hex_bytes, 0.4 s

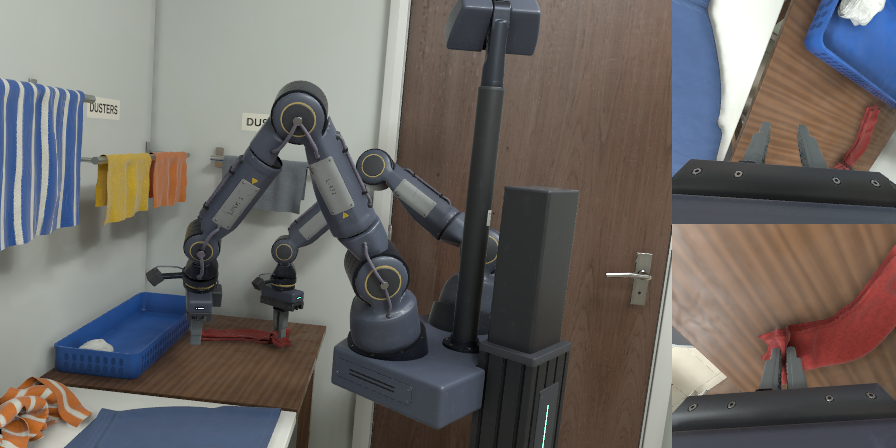R -108 517 1602, 0 100 0, -81 0 59, 6. L -258 417 1250, -10 93 36, -25 -38 89, 33. Base. Camera 552, 1 13 99, 100 -8 0

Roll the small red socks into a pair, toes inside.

87283B633808816872F11800800800800800800B28800800800
